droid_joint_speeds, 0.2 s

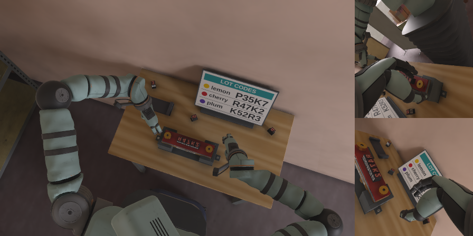R joints 52 64 -60 135 66 -84 88, 388 -144 1044, 0 1 -100, 93 37 0, 45, tips 13 10 104, 20 68 105, 5 68 105. L joints 108 53 -130 99 -30 57 53, 389 152 1044, 0 0 -100, 55 83 0, 45, tips 13 -10 104, 20 -68 105, 5 -68 105. Torso joints 367. Base. Camera 101 -62 2256, 27 10 -96, 32 -95 -1

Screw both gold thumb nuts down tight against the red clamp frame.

done
